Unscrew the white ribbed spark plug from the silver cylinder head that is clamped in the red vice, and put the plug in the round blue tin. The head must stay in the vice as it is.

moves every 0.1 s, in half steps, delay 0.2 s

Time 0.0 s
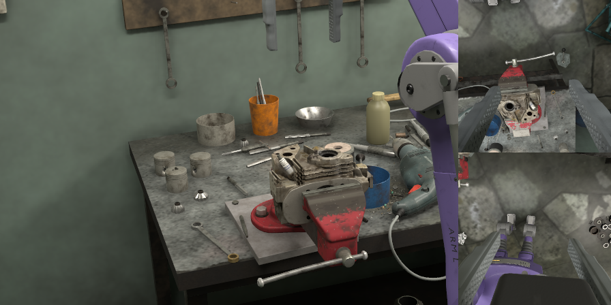C523 R604581535500600500597500525080e638567457 L519574504500600500403500475080e553566432

hold
L496510511500498498500
L490524526501494494500
L483538545500488490500
L477548558500486488500
L475560569500484486500
L474566575500482486500
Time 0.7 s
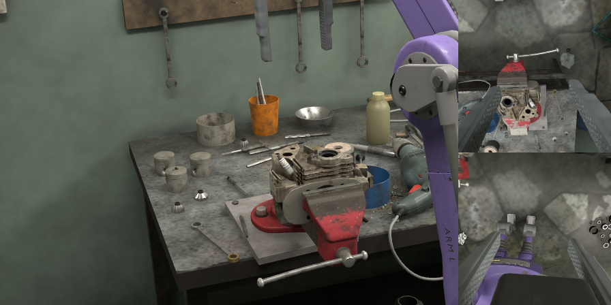C523 R604581535500600500597500525080e638567457 L516582513507600500405506468080e550568437

L474570577499484484500
L474572577501484484500
L476576575499484484500
L479576572499486484500
L483578572499488482500
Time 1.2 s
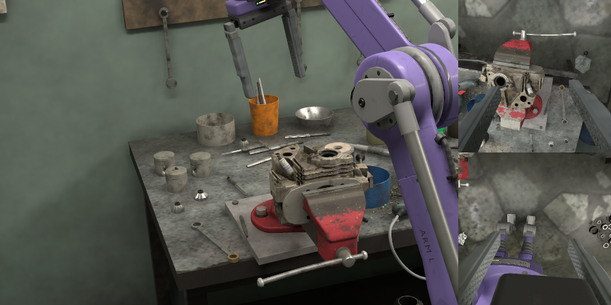C523 R604581535500600500597500525080e638567457 L509601533521598502414520454080e541576450

L487582569499488482500
L493582560499490484500
L501576546500492486500
L509564531498494490500
L515552516499494492500
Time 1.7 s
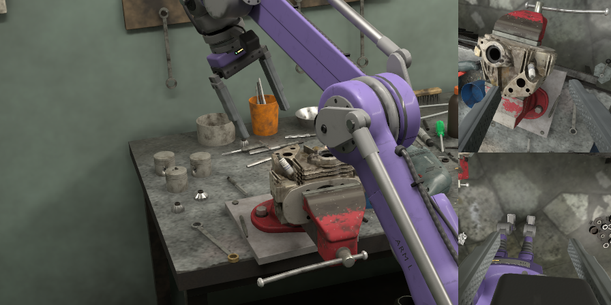C523 R604581535500600500597500525080e638567457 L506623550536593504423532445080e534587461

L513534506
hold
L500502500
hold
L500500500500500498460
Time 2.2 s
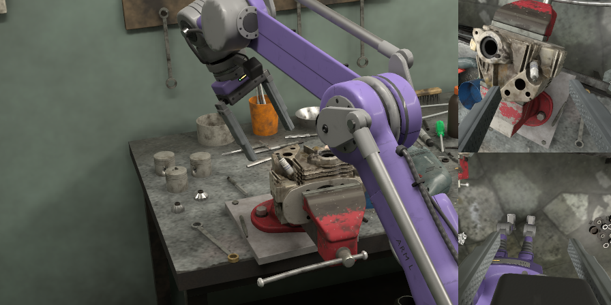C523 R604581535500600500597500525080e638567457 L508631552539592504425534443080e535586461

L500500500500500498460
L500500500500500500460
L500500500500500500460
L500500500500500500463
hold
hold
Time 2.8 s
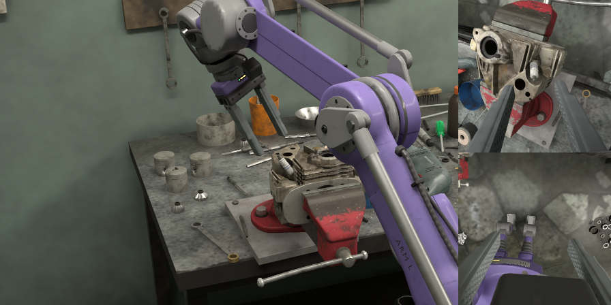C523 R604581535500600500597500525080e638567457 L508631552540592504426535443033e534586461

hold
hold
L504508499
L512520496
L517526495
L519526493
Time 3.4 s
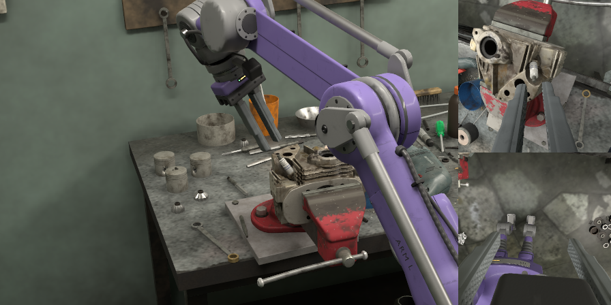C523 R604581535500600500597500525080e638567457 L509632552540592504426535443017e535585460

L515524494
L511518494500500500483
L508510497
hold
hold
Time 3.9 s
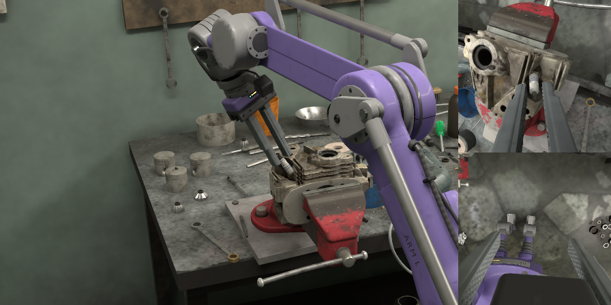C523 R604581535500600500597500525080e638567457 L513638550540592505426535443017e538581457

hold
L500502500492488503500
L502502502479470509500
L502500502470458513500
L502502502466452514500
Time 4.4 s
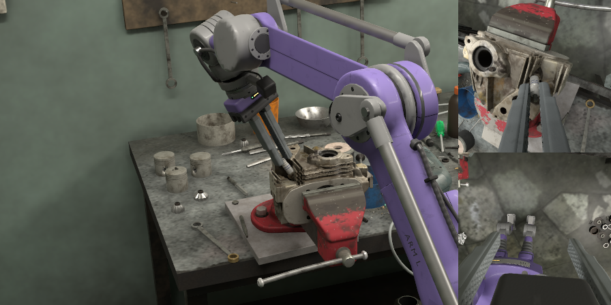C523 R604581535500600500597500525080e638567457 L513638550538593503429531437010e539582458

L500502502475464510500
L500502500490484504510
L500502500498496500506
hold
hold
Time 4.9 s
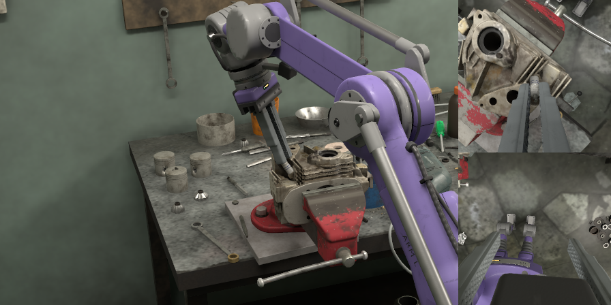C523 R604581535500600500597500525080e638567457 L513638551530595494448511415010e539585462

hold
L500502500510512496500
L500502500523530490500
L500502498530542487500
L498500498532546487500
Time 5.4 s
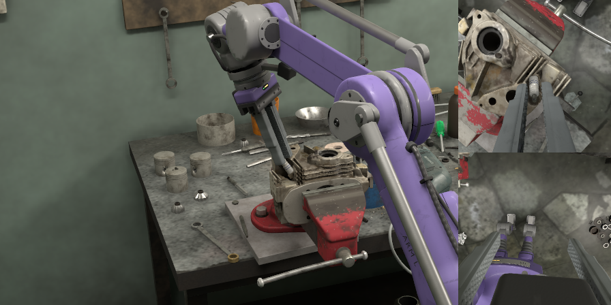C523 R604581535500600500597500525080e638567457 L513638551532595496443516419016e539583459

L498500498523534490500
L500500500509516494500
L500500500
L500500500500500500500
hold
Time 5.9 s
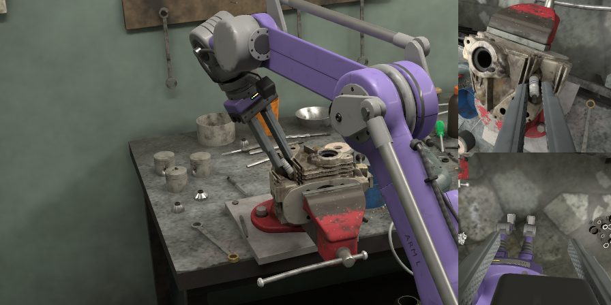C523 R604581535500600500597500525080e638567457 L513639550540591504426535443016e538582457

L494494503502502502500
L489486506502510502500
L489486506509536507500
L495494505520570511496
L499500504524594512500
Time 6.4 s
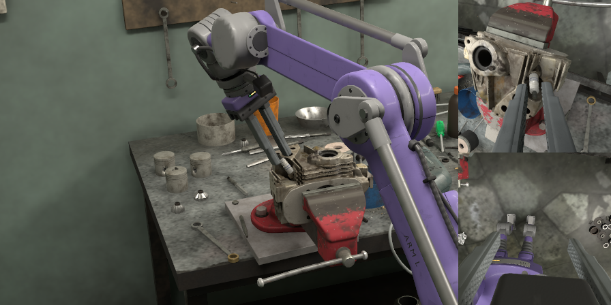C523 R604581535500600500597500525080e638567457 L511637551539592503421535449016e537583459

L500502502522602513500
L498502502522602509500
L498502502519602507500
L498502502519600503500
L500502502522598496500
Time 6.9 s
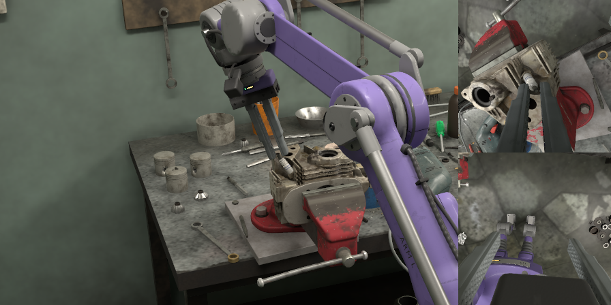C523 R604581535500600500597500525080e638567457 L511636552529595494408530527012e537587463

L500502500523596492500
L500500498523594490500
L500500498523594490500
L500502500523594490500
L502502500525594490500
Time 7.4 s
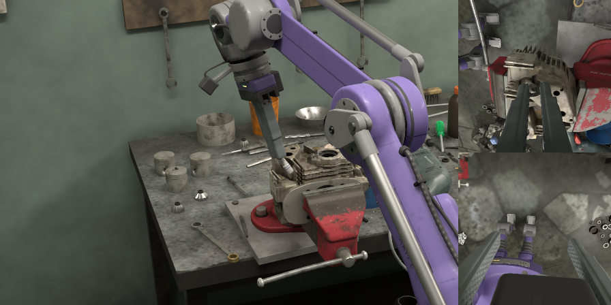C523 R604581535500600500597500525080e638567457 L511637552524596490478516596012e538589465

L502500500525594490500
L500500500523594490500
L500502500523594490500
L500502500517570491500
L500500500508532497500
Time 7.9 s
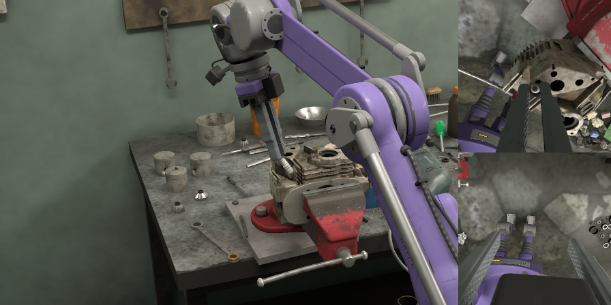C523 R604581535500600500597500525080e638567457 L511637552524597490562493579012e538588465

hold
hold
L502500500502498500488
L502500500500490500500
L502500500488450504500
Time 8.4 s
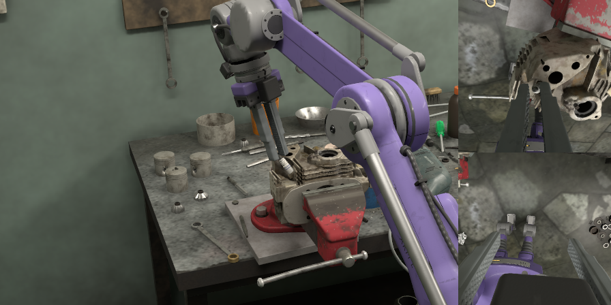C523 R604581535500600500597500525080e638567457 L511637552524597490578488562012e538588465

L502502500477408510500
L502502500471390511500
L500502500471386511500
L500502500472386513500
L500500500472386513500
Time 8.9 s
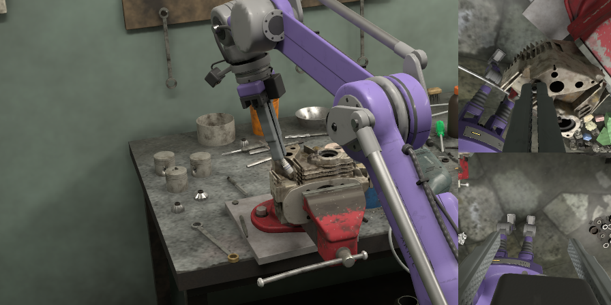C523 R604581535500600500597500525080e638567457 L511637552524597490521505598005e539588464

L500502500472384513500
L500502500473384510500
L502502500473384510500
L502502498472384513500
L502502500470384513500
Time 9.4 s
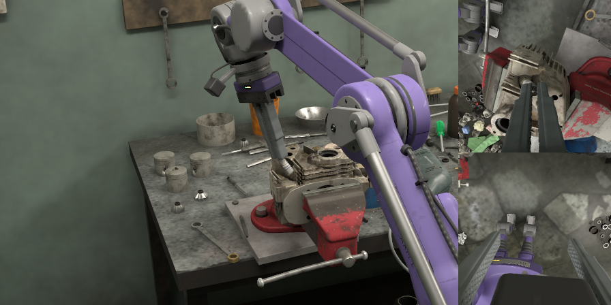C523 R604581535500600500597500525080e638567457 L511637552524597491424525560006e538588464

L502502498471384511500
L504502497471386511500
L504502497471386511500
L504502499471386511500
L504502499471384511500
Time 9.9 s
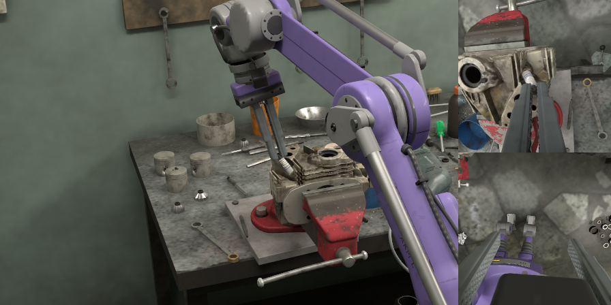C523 R604581535500600500597500525080e638567457 L511637552524597491413517454005e539588464

L504502499469384511500
L504500499469386511500
L504500499471386511500
L504500499473384510500
L504500499474384512500
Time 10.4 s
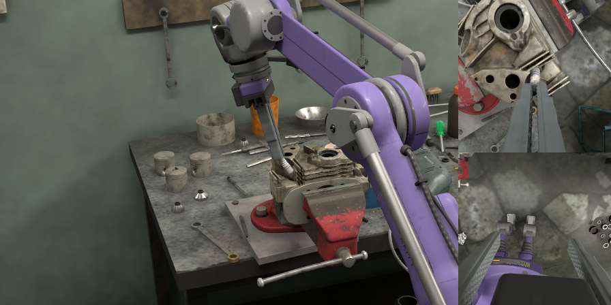C523 R604581535500600500597500525080e638567457 L511637552524597490500489401005e538588465

L504500501474384512500
L504502501473384510500
L504502501473384510500
L504502501471384511500
L504502501473392510510
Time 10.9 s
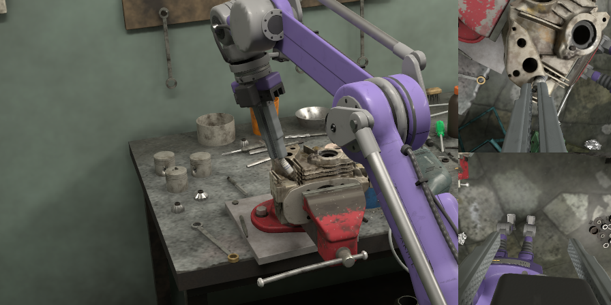C523 R604581535500600500597500525080e638567457 L511637552524597490582475449006e538588464

L504502501483434507506
L502502500494476503500
hold
L498500500502508500500
L498498500512548496500
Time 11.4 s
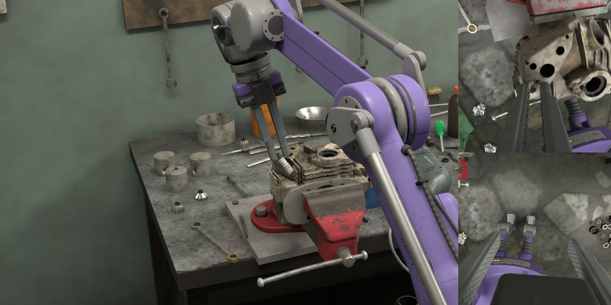C523 R604581535500600500597500525080e638567457 L511637552524597490595478523012e539588464

L498498500523592490500
L500498500528612487500
L500500500528614487500
L500500500528614487500
L500500500528614487500
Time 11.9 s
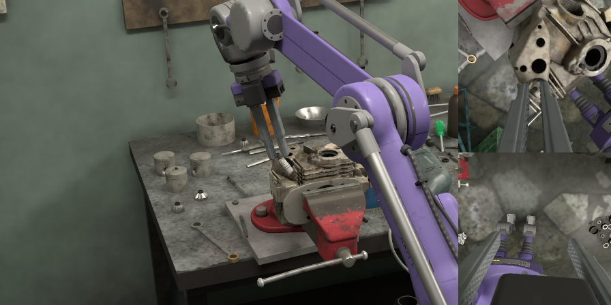C523 R604581535500600500597500525080e638567457 L511637552524597490585474455012e538588465

L500500500528614485500
L500500500528614485500
L498500500530614487500
L500500500530614487500
L500500500530614487500
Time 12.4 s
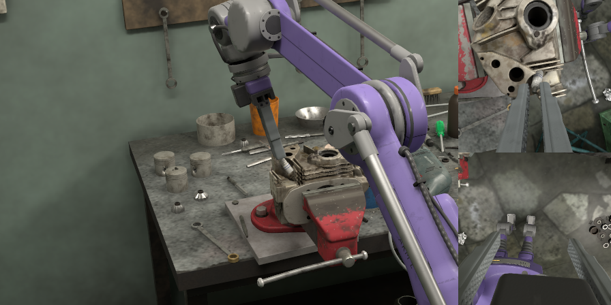C523 R604581535500600500597500525080e638567457 L511637552526596490496490401012e538589465

L500500502530614485500
L500500500530614485500
L500500500532614487500
L500500500532614487500
L500500500530614487500
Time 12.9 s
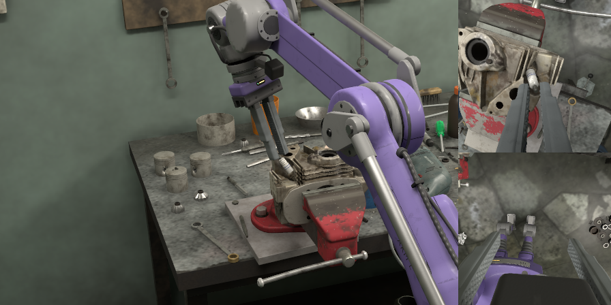C523 R604581535500600500597500525080e638567457 L511637552527596489412520458012e537590466

L500502500532614487500
L500502500532614485500
L500500500532614485500
L500500500532614487500
L500500500532614487500
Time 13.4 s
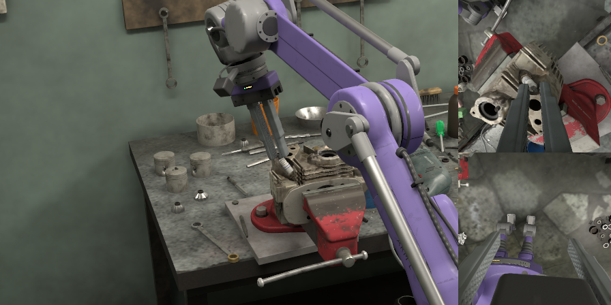C523 R604581535500600500597500525080e638567457 L511637552528595489427528563012e537591466

L502500500532614485500
L500500500534612484500
L500500500534612484500
L500500500534614484500
L500500500532606487500
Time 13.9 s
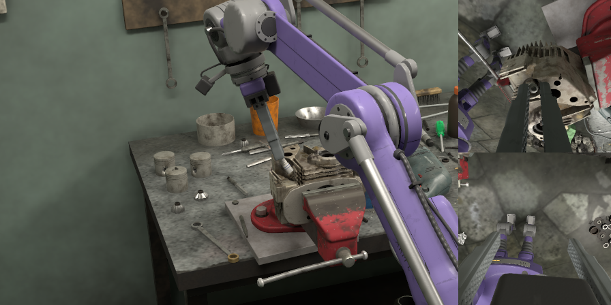C523 R604581535500600500597500525080e638567457 L511637552529595489525504597012e536591467

L500500500521566491500
hold
hold
hold
L500498500500500502488
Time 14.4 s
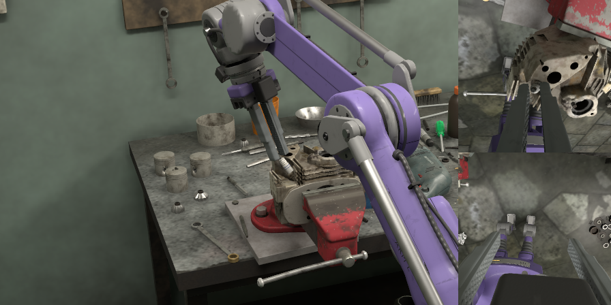C523 R604581535500600500597500525080e638567457 L511637552530595488576484564012e536591467

L498498498496492503500
L500500498485454506500
L502500500474410512500
L502500500466390516500
L502500500466388514500
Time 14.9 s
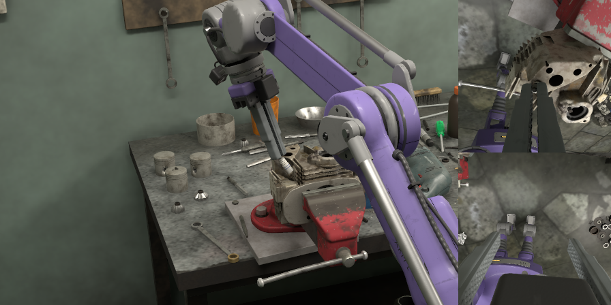C523 R604581535500600500597500525080e638567457 L511637552529595488550496587005e536591467

L502500500466388514500
L500500500466386514500
L502500500466386516500
L502500500466386516500
L502502500466386516500
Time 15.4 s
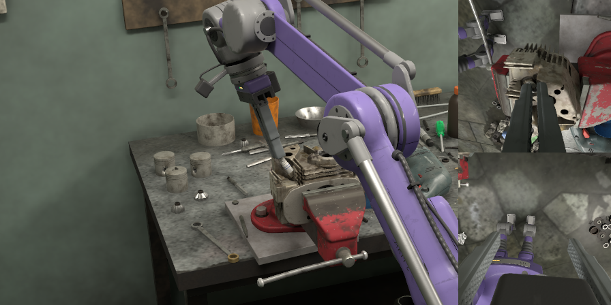C523 R604581535500600500597500525080e638567457 L511637552529595488458524587005e536592467

L502502500468386513500
L502502500468386513500
L502502500466388514500
L502502500464388514500
L502502500464386516500
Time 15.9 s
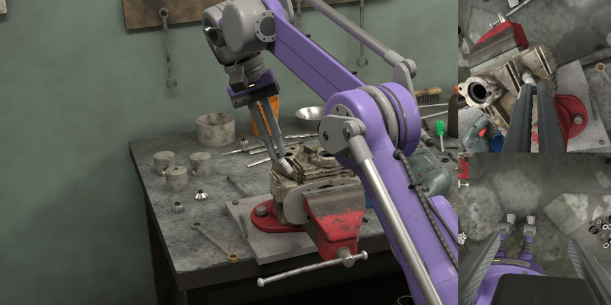C523 R604581535500600500597500525080e638567457 L511637552529595488405527484005e536591467

L502502500466386516500
L502502500466388516500
L502502500466388514500
L502502500466386514500
L502502500466386514500
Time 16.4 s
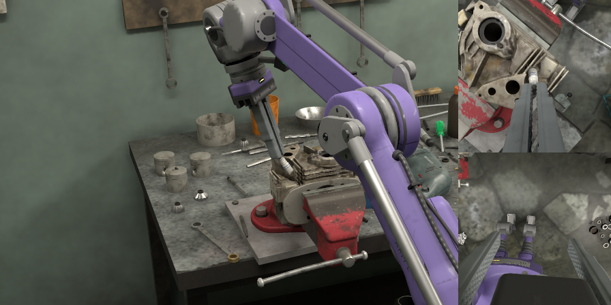C523 R604581535500600500597500525080e638567457 L511637552528595488469497405005e536592467

L502502500468386515500
L502502500468386515500
L502502500466386514500
L502502500466386514500
L502502500466386516500
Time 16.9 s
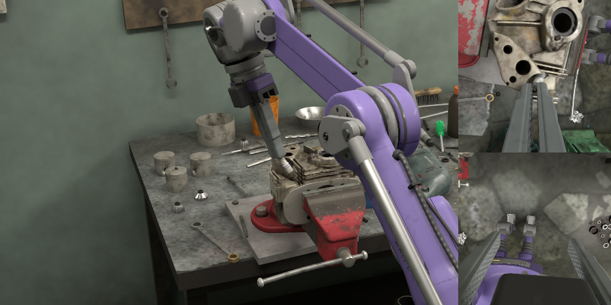C523 R604581535500600500597500525080e638567457 L511637552529595488568471433005e536592467

L502502500466388516500
L502502500470396513510
L502502500481434509507
L502502500493476505500
hold
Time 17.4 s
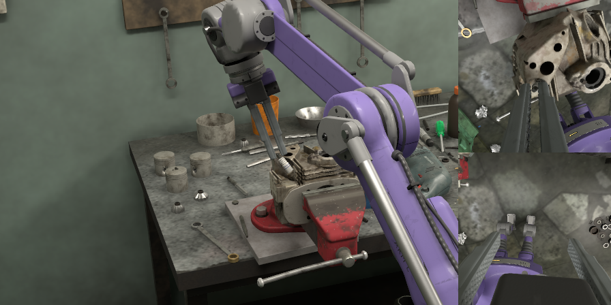C523 R604581535500600500597500525080e638567457 L511637552529595488594474522015e536591467

L498500500502508498500
L498500500513548492500
L498498500526590488500
L500498500534608484500
L500500500534612484500
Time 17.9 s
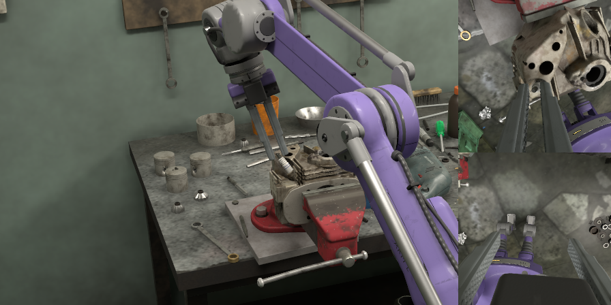C523 R604581535500600500597500525080e638567457 L511637552529595487594470488012e536592468

L500500500534612484500
L500500500536612484500
L500500500536612484500
L500500500534614484500
L500500500534614484500
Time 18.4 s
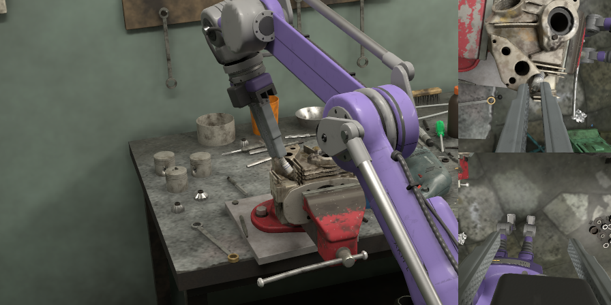C523 R604581535500600500597500525080e638567457 L511637552530595488528479406012e536592467

L500502500536612484500
L500500500536612482500
L500500500534612482500
L500500500536612484500
L500500500536612484500
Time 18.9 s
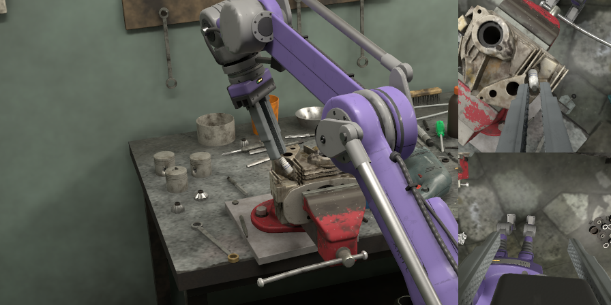C523 R604581535500600500597500525080e638567457 L511637552531594487430513430012e535593468

L500500500536612484500
L500500500536612484500
L500500500538612482500
L500500500538612482500
L500500500538612484500
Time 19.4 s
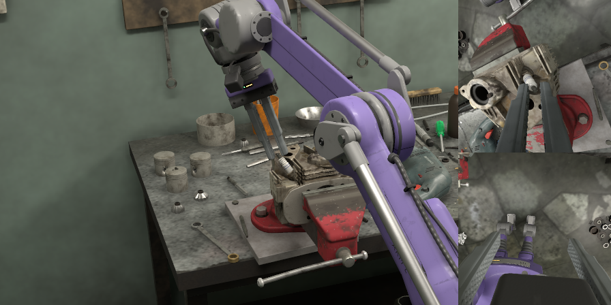C523 R604581535500600500597500525080e638567457 L511637552531594487408533522012e535594469

L500500500538612484500
L500500500538612484500
L500500500538610484500
L500500500538610484500
L500500500538612482500
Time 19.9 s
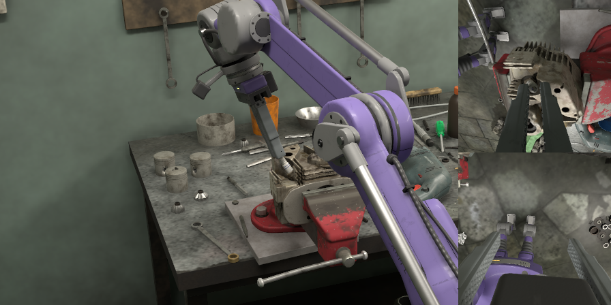C523 R604581535500600500597500525080e638567457 L511637552532594487493516598012e535594469

L500500500538612482500
L498500500536604484500
L500500500523564490500
L500500500508522497500
L500500500502504500500
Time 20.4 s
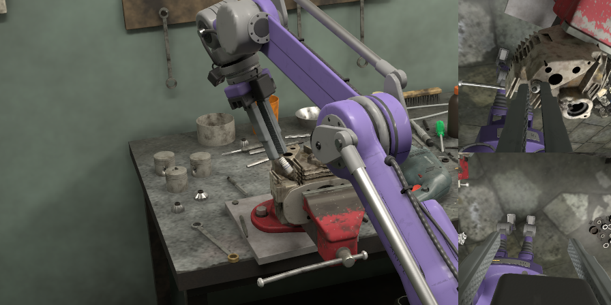C523 R604581535500600500597500525080e638567457 L511637552533593486573484566012e534595470

hold
hold
L500500500500498500488
L500502500498492500500
L500502500485454505500
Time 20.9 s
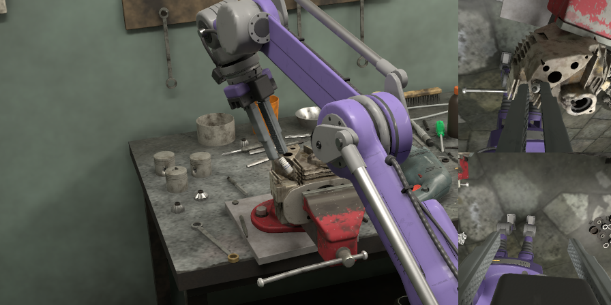C523 R604581535500600500597500525080e638567457 L511637552533593486574483565012e534595469

L502502500467412511500
L502502500460392517500
L502502500460388517500
L502502500460388517500
L500502500460390517500
